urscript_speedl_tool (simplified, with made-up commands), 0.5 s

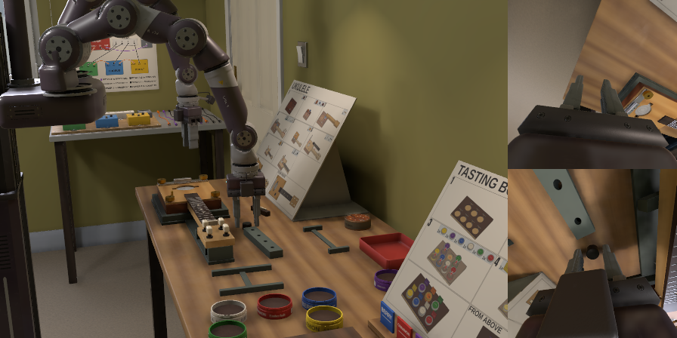R -33 528 1577, 0 100 0, -100 0 -9, 38. L -214 411 2021, 0 100 0, 51 0 -86, 34. Base. Camera 549, -1 24 97, 100 3 0

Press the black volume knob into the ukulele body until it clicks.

right: speedl(in_tool([0.001, 0.000, 0.010, 0.00, 0.00, 0.00]), a=5)
right: rq_move(254)
left: speedl(in_tool([0.000, 0.000, 0.000, 0.00, 0.00, 0.00]), a=5)
left: rq_move(162)
set_base([0.000, 0.000, 0.000])
